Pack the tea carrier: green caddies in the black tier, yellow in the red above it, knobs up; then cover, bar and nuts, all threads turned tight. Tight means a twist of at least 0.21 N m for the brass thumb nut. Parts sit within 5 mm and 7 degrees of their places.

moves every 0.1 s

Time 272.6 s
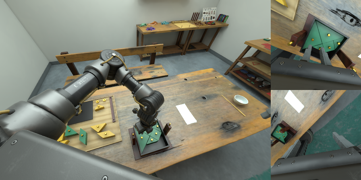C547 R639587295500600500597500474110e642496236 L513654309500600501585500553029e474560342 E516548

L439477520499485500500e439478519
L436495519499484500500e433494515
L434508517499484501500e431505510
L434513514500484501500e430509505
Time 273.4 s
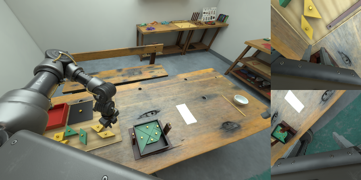C547 R639587295500600500597500474110e643496236 L461658318500600500554500584029e417561345 E516548

L433514499500484500500e420508469
L434514496500484500500e422505462
L434514493500484500500
L434514490500484500500
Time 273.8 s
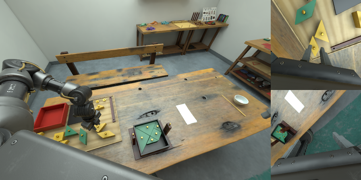C547 R639586295500600500597500474110e643495236 L434663315500600499533500594029e385563329 E516548

L438514488500485500500
L443514488500486500500
L453514489501489500500
L463513491501491501500
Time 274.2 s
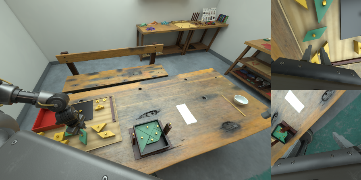C547 R639586295500600500597500474110e643495236 L413669311500600500516500599029e364563307 E516548

L474513493500494501500
L484513495500496500500
L492510497
hold
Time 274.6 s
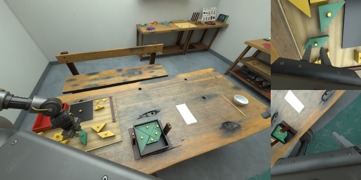C547 R639586295500600500597500474110e643495236 L407674308500600500511500599029e360563300 E516548

hold
hold
hold
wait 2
L501508500
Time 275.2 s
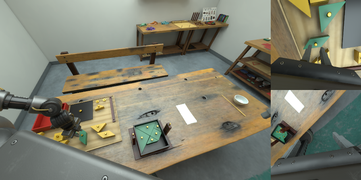C547 R639586295500600500597500474110e643495236 L407674308500600500511500599029e360563300 E516548

L501516500
L501523499e506514506
L500524499500499500500e506516504
L501519499
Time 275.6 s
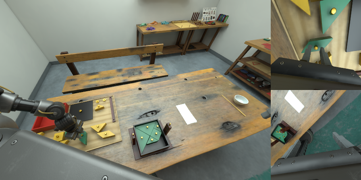C547 R639586295500600500597500474110e643495236 L407683308500600500510500599029e362568303 E516548

L500512500
hold
hold
hold
L500500500500500500471
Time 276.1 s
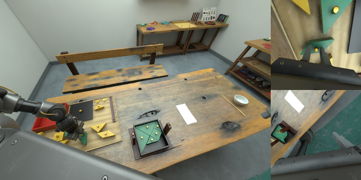C547 R639586295500600500597500474110e643495236 L407685308500600500510500599029e363570303 E516548

hold
hold
hold
hold
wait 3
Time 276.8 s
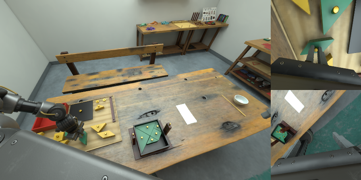C547 R639586295500600500597500474110e643495236 L407685308500600500510500599013e363570303 E516548

L500496500
L501491500
L503483501500501500500
L507477501500503500500
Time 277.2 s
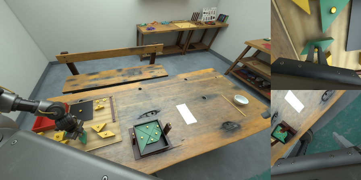C547 R639586295500600500597500474110e643495236 L408680308500600500511500599013e362568303 E516548

L515472503500506500500
L525471505500509500500
L538470507500513500500
L548470508499517501500e534499546
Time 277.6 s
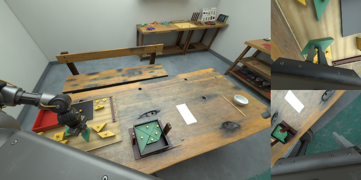C547 R639586295500600500597500474110e643495236 L420668311501600501525499597013e365566308 E516548

L558470508499521501500e552498559
L564470507500523501500e567497563
L569470504500525500500e578492562
L569470500500525500500e589483556
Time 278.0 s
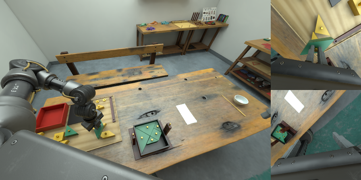C547 R639586295500600500597500474110e643495236 L445656313500600500555500583013e389564332 E516548

L567470497500525500500e593471547
L567470494500525500500e599461536
L566470491499525500500e597459523
L566470488499525500500e591463509
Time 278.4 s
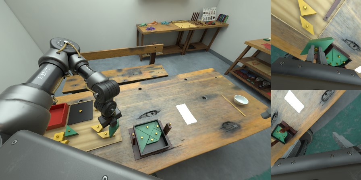C547 R639587295500600500597500474110e643496236 L472644311500600500581500559013e428551348 E516548

L566472485500525500500
L564475482500525500500
L563482479500525500500
L562492476499524499500
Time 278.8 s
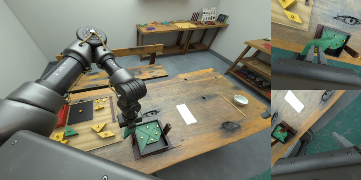C547 R639587295500600500597500474110e643495236 L499635304499600500596501527013e460540346 E516548

L561510474499524499500e566510479
L556527474500522499500
L547541477500519499500
L538548480500515499500
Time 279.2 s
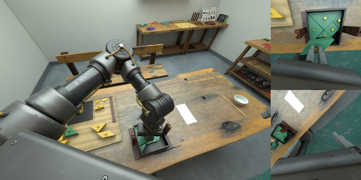C547 R639587295500600500597500474110e642495236 L520647295499600500600501498013e484549338 E516548

L527550485500511499500
L517546490501507499500e515545486
L508536495501504499500e505535492
L502524499e500522496
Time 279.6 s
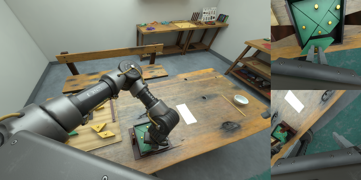C547 R639586295500600500597500474110e642495236 L527663291500600500599500489013e493566332 E516548

L499512501e499508499
Le499503500
hold
L499500500
hold
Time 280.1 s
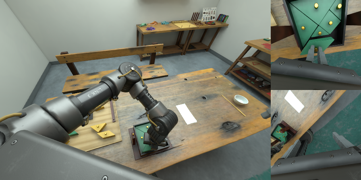C547 R639586295500600500597500474110e642495236 L527665291500600501599500489013e493568332 E516548

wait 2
L499501500
L499503500
L500507500
L500510500500499500500
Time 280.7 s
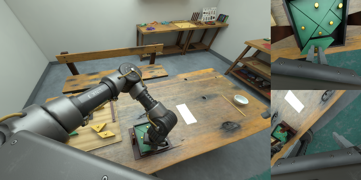C547 R639586295500600500597500474110e642495236 L527667291500600500599500489013e492569332 E516548

L500514500
L500516500
L500517499e495519498
L500516500e492523498
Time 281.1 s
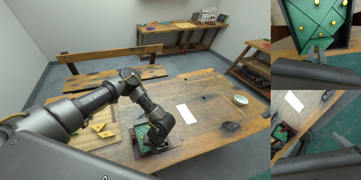C547 R639586295500600500597500474110e642495236 L527673291500600500599500490013e492575331 E516548

L499516500e492521498
L499514500
L500512499
L500510499
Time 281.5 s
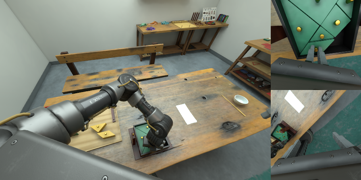C547 R639586295500600500597500474110e643495236 L527679291500600500599500490013e490582330 E516548

L500507500
L500505500499500500500
L500502500
hold
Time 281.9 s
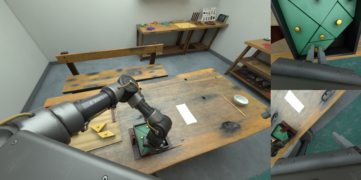C547 R639586295500600500597500474110e643495236 L527681291500600500599500490013e489583330 E516548

hold
L500500500
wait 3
L500500500500500500510
L500500500500500500508
hold
hold
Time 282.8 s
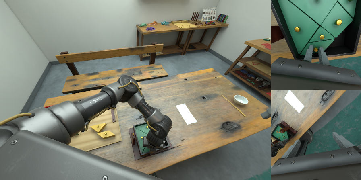C547 R639586295500600500597500474110e643495236 L527681291500600500599500490021e489583329 E516548

hold
L499495500
L499488500
L499475500
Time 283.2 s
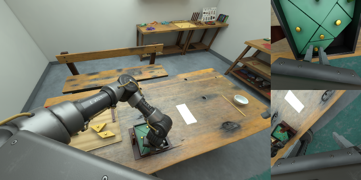C547 R639586295500600500597500474110e643495236 L527680291500600500599500490021e489582330 E516548

L498463500500500500507
L493454504500501500500
L485451508e493455516
L474450515500502500500e485445519
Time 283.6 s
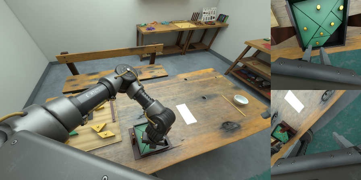C547 R639587295500600500597500474110e642495236 L524662292500600500599500489028e488568335 E516548

L463452519500503500500e473446521
Re500500501 L452459523500504501500e457456524
L443469526499505501500e443467524
L436483527499505501500
